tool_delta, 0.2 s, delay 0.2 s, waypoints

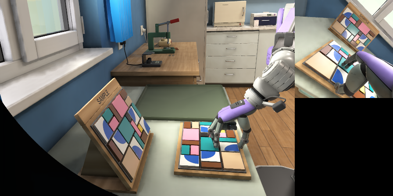R 216 387 674, -4 100 1, -98 -4 17, 54, tips 15 13 122, 23 81 123, 6 82 123, -8 31 77, -18 32 68. Base. Camera 1205, -1 33 94, 100 4 0

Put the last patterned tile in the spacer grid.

R504503472500500500499t500501500i500500500m500500500r500500501l500500501 B500500500
